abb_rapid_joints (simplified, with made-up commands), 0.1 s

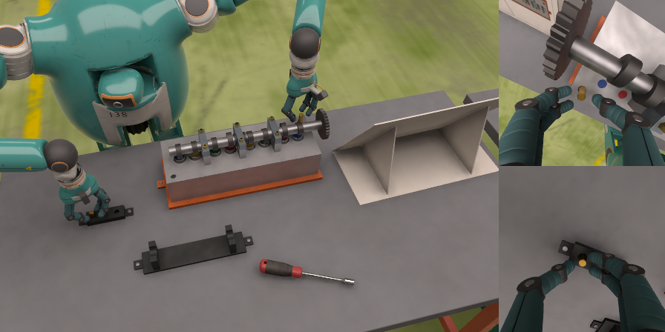R joints 88 69 -87 129 83 -73 -25, 345 -187 36, 0 0 -100, -27 96 0, 19, tips 0 -19 145, 12 18 146, -12 18 147. L joints 62 113 -58 127 -78 75 -41, 311 419 128, -1 3 -100, 26 -96 -4, 28, tips 0 24 146, 12 -23 147, -12 -20 146. Torso joints 471. Base. Camera 1065 -41 991, -58 23 -78, 39 92 -1
T_ROB_R: MoveAbsJ [87.9,68.7,-86.7,129.5,82.5,-73.2,-24.9], v10, fine, tool0;
T_ROB_R: g_MoveTo 19.4;
T_ROB_R: Set_thumb [0.0,-18.7,145.5];
T_ROB_R: Set_index [11.5,17.9,146.5];
T_ROB_R: Set_middle [-11.5,17.8,146.8];
T_ROB_L: MoveAbsJ [61.7,112.8,-57.8,127.5,-78.3,74.6,-41.2], v10, fine, tool0;
T_ROB_L: g_MoveTo 27.8;
T_ROB_L: Set_thumb [0.0,23.6,145.8];
T_ROB_L: Set_index [11.5,-23.0,147.2];
T_ROB_L: Set_middle [-11.5,-19.6,146.0];
Set_torso [471.5];
Set_base [0.0,0.0,0.0];

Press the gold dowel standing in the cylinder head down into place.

T_ROB_R: g_MoveTo 20.0;
T_ROB_R: Set_thumb [0.0,-19.0,145.3];
T_ROB_R: Set_index [11.5,18.5,146.4];
T_ROB_R: Set_middle [-11.5,17.7,146.6];
T_ROB_L: g_MoveTo 50.3;
T_ROB_L: Set_thumb [0.0,34.1,145.2];
T_ROB_L: Set_index [11.5,-33.3,146.2];
T_ROB_L: Set_middle [-11.5,-32.4,146.5];
